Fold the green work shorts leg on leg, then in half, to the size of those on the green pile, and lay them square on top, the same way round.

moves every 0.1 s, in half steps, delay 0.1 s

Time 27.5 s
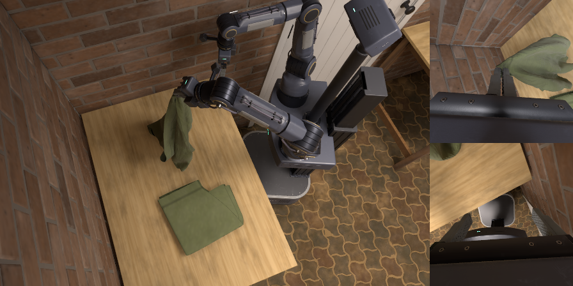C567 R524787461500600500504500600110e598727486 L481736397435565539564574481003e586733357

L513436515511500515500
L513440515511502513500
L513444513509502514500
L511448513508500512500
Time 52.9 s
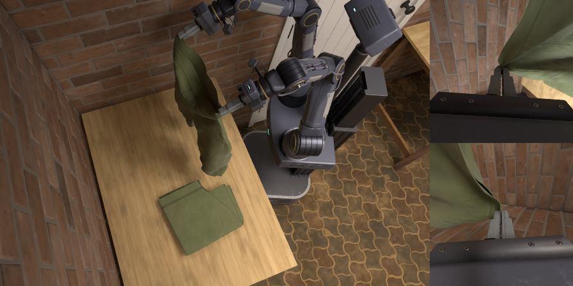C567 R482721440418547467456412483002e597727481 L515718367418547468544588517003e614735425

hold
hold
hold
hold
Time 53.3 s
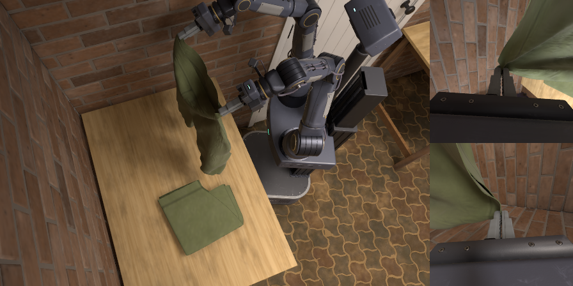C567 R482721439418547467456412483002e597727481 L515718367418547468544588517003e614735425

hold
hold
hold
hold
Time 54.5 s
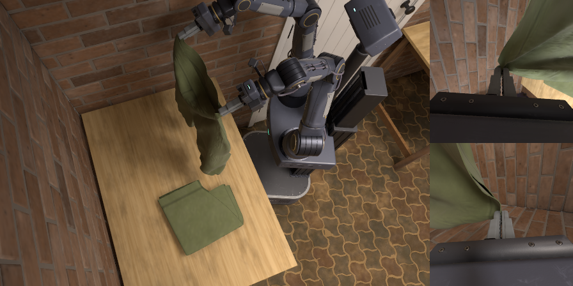C567 R482721439418547467456412483002e597727481 L515718367418547468544588517003e614735425

hold
hold
hold
hold
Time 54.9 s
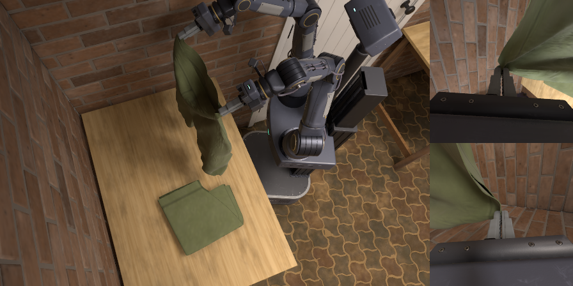C567 R482721439418547467456412483002e597727481 L515718367418547468544588517003e614735425

hold
hold
hold
R503496501 L503498501
R504496505500502500500 L502498506 B500500502
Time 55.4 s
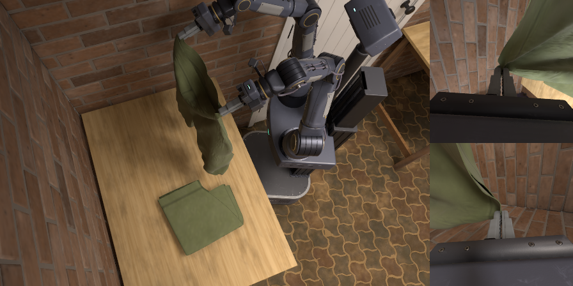C567 R482721439418547467456412483002e597727481 L515718367418547468544588517003e614735425

R506498513500504500500 L499498511500502500500 B501500506
R509498522501504502500 L497498516500504500500 B502500510
R510498530501506502500 L495498523501506502500 B503500514
R511498534500508500500 L494498527501508502500 B503500517
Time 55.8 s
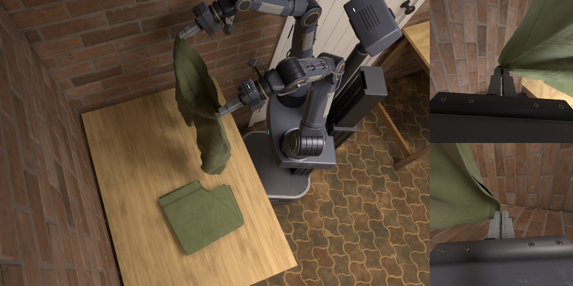C567 R482721440418547468456412483002e597726482 L515718367418547468544588517003e614735425

R512498538500508500500 L495498531500508500500 B503500519
R513498540500508500500 L493498532500508500500 B503500520
R514498542500508500500 L494498533500508500500e500504506 B503500520
R514498542500508500500 L493498532500508500500e498504507 B503500520
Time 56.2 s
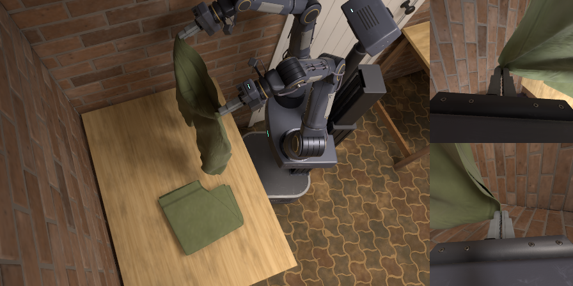C567 R482721440418547468456412483002e596725485 L515718367418547468544588517003e614736424

R512498538500508500500 L493498530500508500500 B503500519
R511496532501506502500 L494498525501506502500 B503500517
R509498527501504502500 L496498520501504502500 B503500513
R508498518500504500500 L499498515500504500500 B502500510
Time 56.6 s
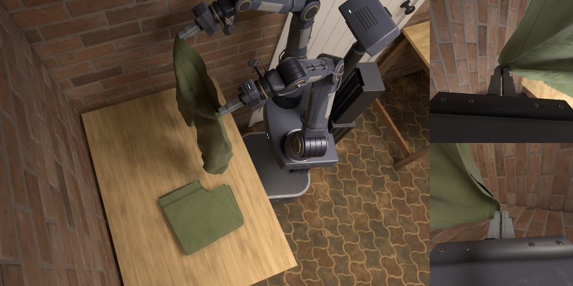C567 R482721440418547467457412483002e596725487 L515718367418547468544588517003e614736425

R506498511 L501498508 B501500506
hold
hold
hold
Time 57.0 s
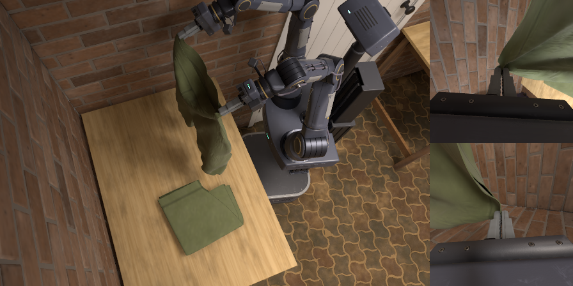C567 R482721440418547467456412483002e595725487 L515718367418547468544588517003e614736424

hold
hold
hold
Le513494489
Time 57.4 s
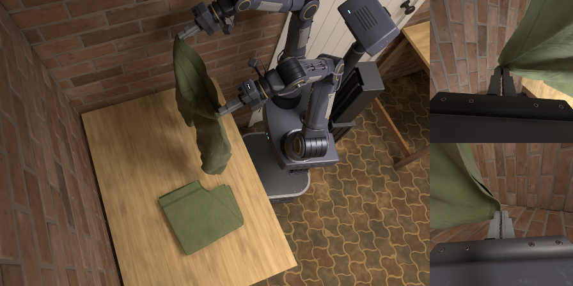C567 R482721440418547467456412483002e595725487 L515718367418547468544588517003e614736424

Le532482470
Le545478458
Le543478452
Le538480450
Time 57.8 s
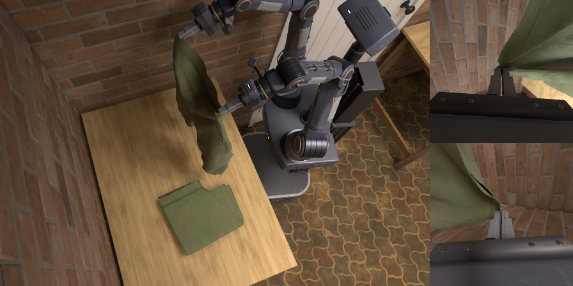C567 R482721440418547467456412483002e595725487 L515718367418547468544588517003e622732416

Le535480446
Le531482446
Le526486443
L504498501e521488447
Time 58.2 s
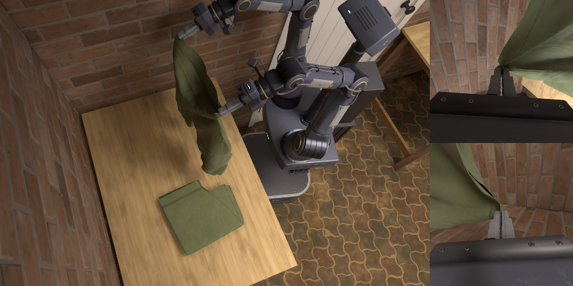C567 R482721440418547467456412483002e595725487 L515718367418547468544588517003e629728405

Le511494469
hold
hold
hold
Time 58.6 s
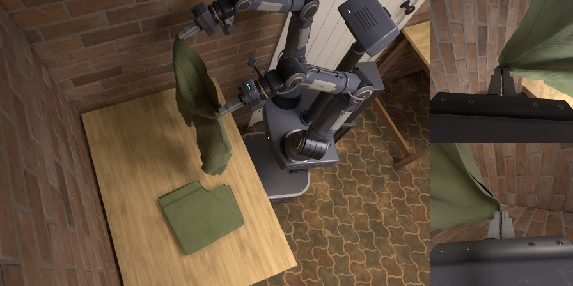C567 R482721440418547467456412483002e595725487 L515718367418547468544588517003e631727401

hold
hold
hold
hold
hold
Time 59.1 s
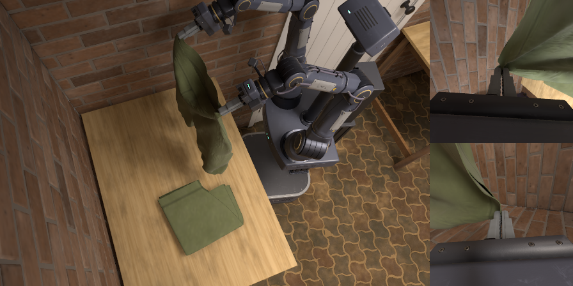C567 R482721439418547467456412483002e595725487 L515718367418547468544588517003e631727401

L503504501e505496484
L501510502e512494467
L499512504e514494453
L500510506e510494442
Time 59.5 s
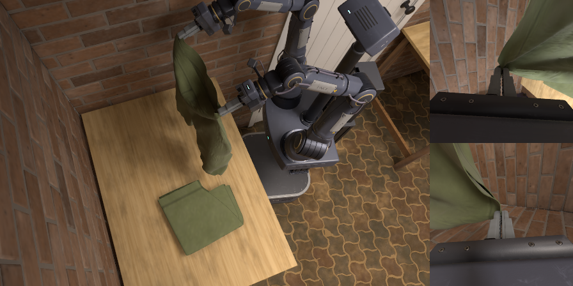C567 R482721439418547467456412483002e595725487 L515720368418547468544588517003e633726395

L499506509e505494431
L499500511e495494426
L499492511e486496425
L501484510500500500500e480498431
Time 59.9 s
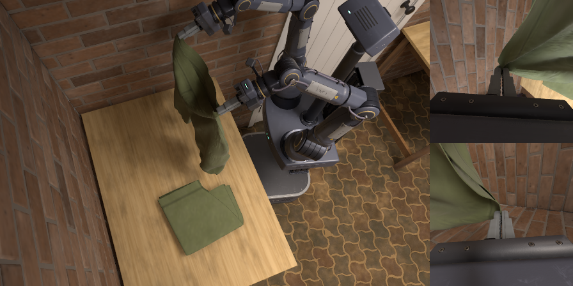C567 R482721439418547467456412483002e595725487 L514720370418547468544588517003e633725379

L502482508e478500446
L503486503e484500465
L503492501e493500484
Le496500495
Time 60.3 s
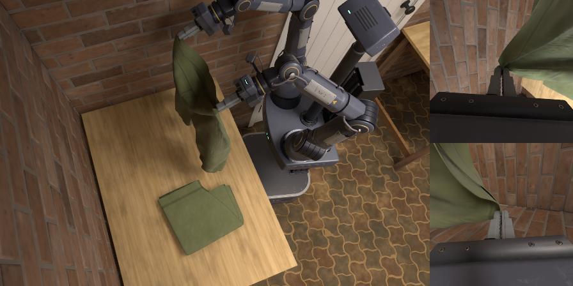C567 R482721439418547467456412483002e595725487 L514718371418547468544588517003e629725371

hold
hold
hold
hold
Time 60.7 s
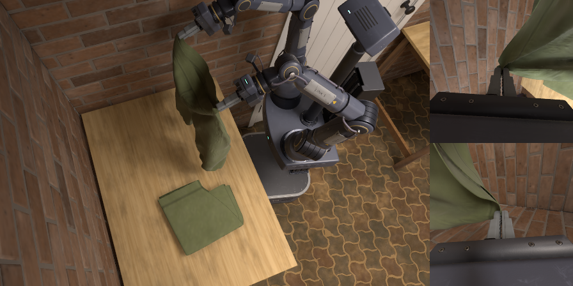C567 R482721439418547467456412483002e595725487 L514718371418547468544588517003e629725371

L504498501
hold
L504498499
hold
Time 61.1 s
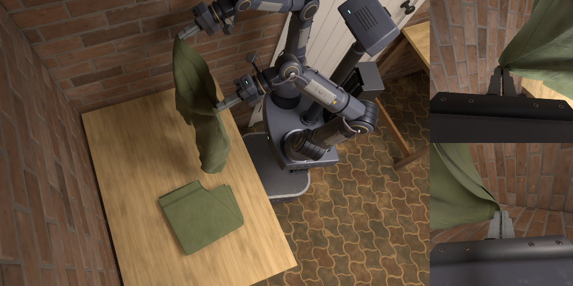C567 R482721439418547467456412483002e595725487 L514718371418547468544588517003e629725370

hold
hold
hold
B499503508
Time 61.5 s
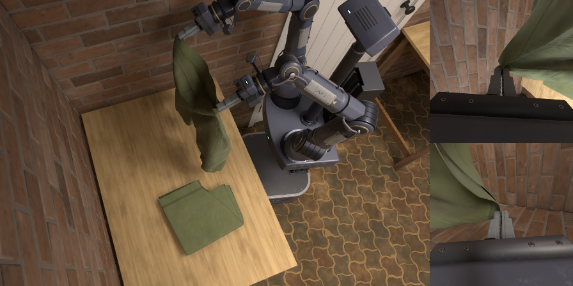C567 R482721439418547467456412483002e595725487 L514718371418547468544588517003e629725370

B497510524
B494518541
B491524553
B490527561
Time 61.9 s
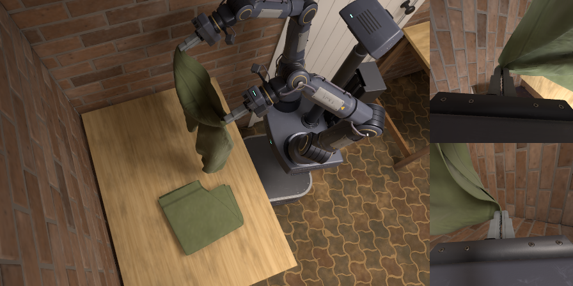C567 R486721412423547457459412477002e593725477 L527718348423547457542588523003e639725364

B490525558
B492521549
B494516536
B498508518
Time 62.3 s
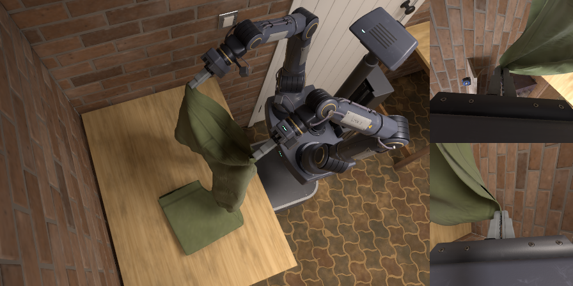C567 R495721385430547447462412472002e591725462 L544718327429547448538588528003e654725358

hold
hold
hold
hold
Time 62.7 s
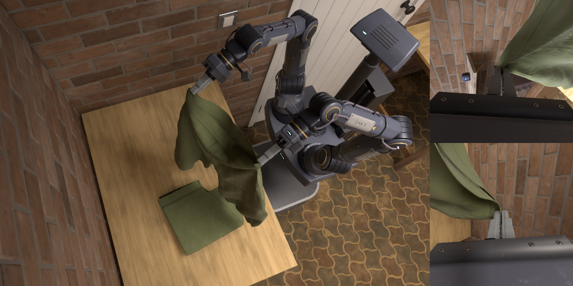C567 R494721386430547447462412472002e591725462 L543718328429547447538588528003e655725358

hold
hold
hold
hold
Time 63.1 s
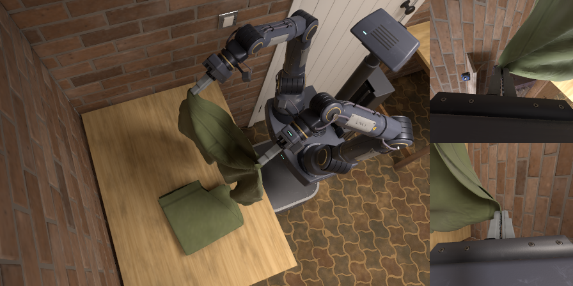C567 R494721385430547447462412472002e591725462 L543718327429547447538588528003e655725358

hold
hold
hold
hold
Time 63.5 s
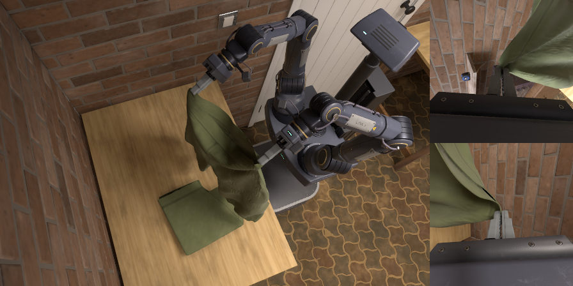C567 R494721385430547447462412472002e591725462 L543718327429547447538588528003e655725358

hold
hold
hold
hold
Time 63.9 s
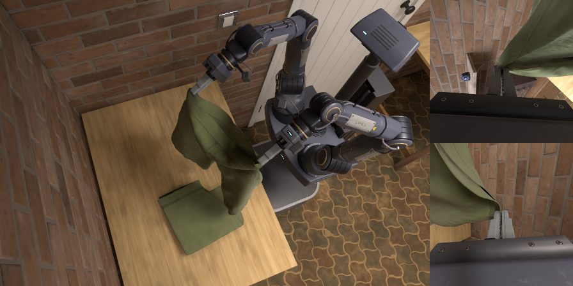C567 R494721385430547447462412472002e591725462 L543718328429547447538588528003e655725358

hold
hold
hold
hold
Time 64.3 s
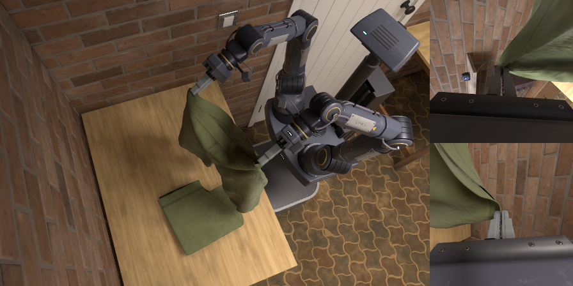C567 R494721385430547447462412472002e591725462 L543718328429547447538588528003e655725358

hold
hold
hold
hold
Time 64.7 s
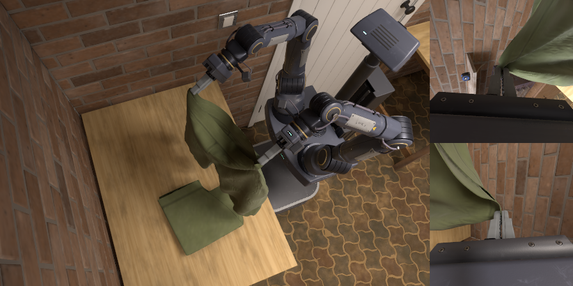C567 R494721385430547447462412472002e591725462 L543718328429547447538588528003e655725358

hold
hold
hold
hold
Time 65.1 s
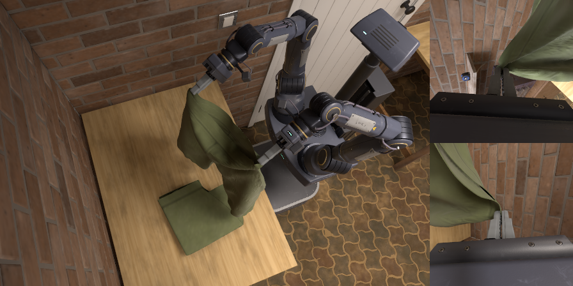C567 R494721385430547447462412472002e591725462 L543718328429547447538588528003e655725358

hold
hold
hold
hold
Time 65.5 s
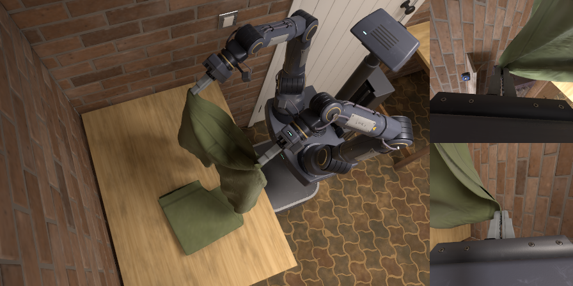C567 R494721385430547447462412472002e591725462 L543718328429547447538588528003e655725358

R506498513500502500500 L505498509500502500500
R509498522 L505496515501504497500
R512498532501504497500 L507496521503504497500
R513498534503504497500 L507498523503504497500
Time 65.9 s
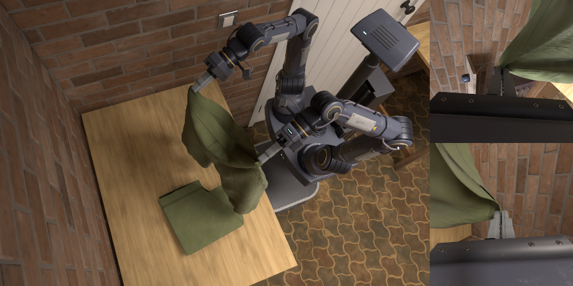C567 R495721389429548448461412472002e592725465 L544718330429549449540587528003e655725358

R516498535503506497500 L508498525501506497500
R518498536501506497500 L510498524501506496500
R519498538503506495500 L512498525503506495500
R519498540503506495500 L513498527503508495500
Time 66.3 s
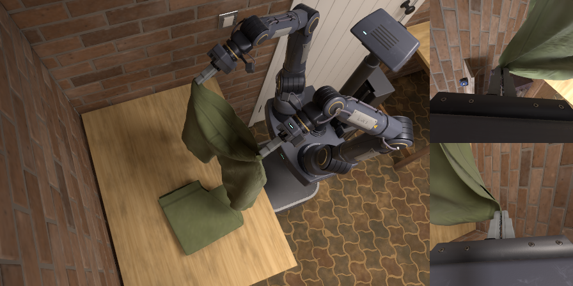C567 R498721397429551452457414472002e593725471 L545718335428552453544585527003e655725358

R523498543503506497500 L513498527503508495500
R524500543503506497500 L515498527504508494500
R527498544503508495500 L516498529504508494500
R528498541503508495500 L518498528503508495500
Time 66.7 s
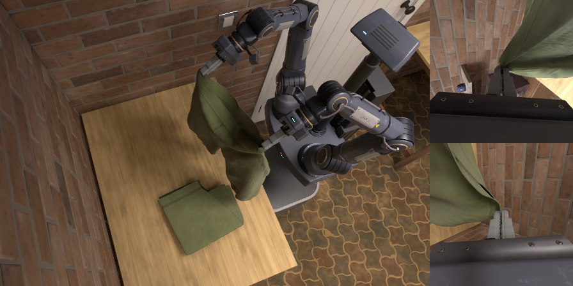C567 R503721406428554457453416473002e594727479 L547718341428556459549583527003e656726356

R530500541503508495500 L519500527503510495500
R532500540503508495500 L519500527504510494500
R532498540504508494500 L521500525504508492500
R534500539504508494500 L523500524504508492500
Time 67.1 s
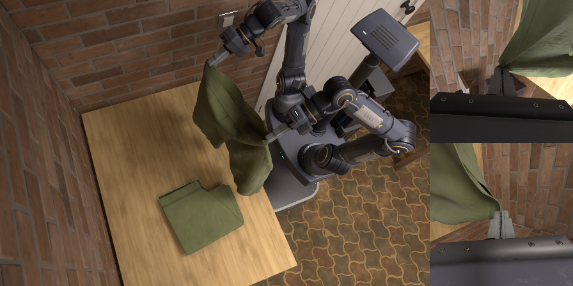C567 R509721415428558462448418474002e594730487 L551718347428560466555580525003e657726355

R535500537503508495500 L522500522504510494500
R536500534503508495500 L522500522504510494500
R535500531504508494500 L523502520504506492500
R535500531504508492500 L526502517503502491500
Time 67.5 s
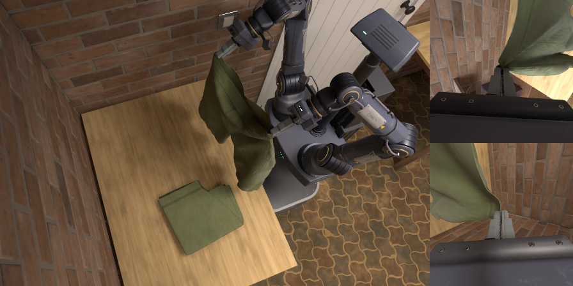C567 R516721423428561468444421475002e592732494 L555718352429565472560576524003e658726352

R537500528504506492500 L528504516503500491500
R538500526504506492500 L530506515503500491500
R539504523503504491500 L532508513503500491500
R540508519505500488500 L532508513503500491500
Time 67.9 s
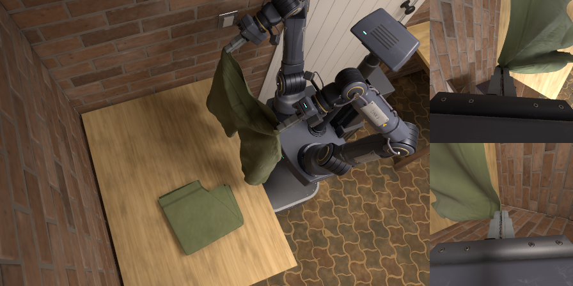C567 R523722429430566473438425476002e592734497 L561720355434570474566571526003e659727353

R540510519505500488500 L532510513503500491500
R542512518505500488500e491508511 L533510510503500491500e505502490
R540514514505500488500e489508510 L532510508503500491500
R538514513505500490500 L532512507504500492500
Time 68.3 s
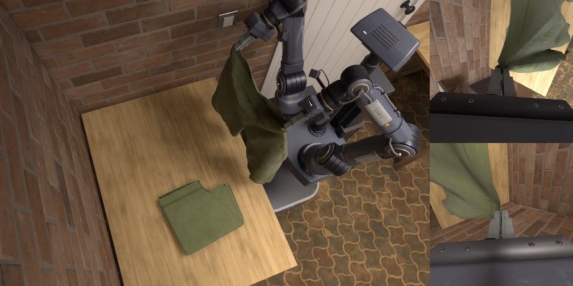C567 R532725433437573475432432473002e590736500 L567722358439575476570566527003e660727351

R537514511505500490500 L532510507502498493500
R537514511503500491500 L530508507502500493500
R534512508503500491500 L527510504502500493500
R532512507504500492500 L526510502502500493500
